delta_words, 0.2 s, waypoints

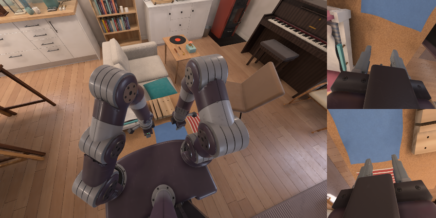R 87 696 303, -3 100 6, -34 -7 94, 49. L -105 696 251, -7 100 -1, 34 2 -94, 49. Base. Camera 861, 0 85 52, 100 0 0

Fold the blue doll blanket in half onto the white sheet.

R right 60 down 10 near 10 tipnear 2 ccw 1 tipright 1 open 4 L right 60 down 10 near 5 tipaway 0 open 4 B500500500
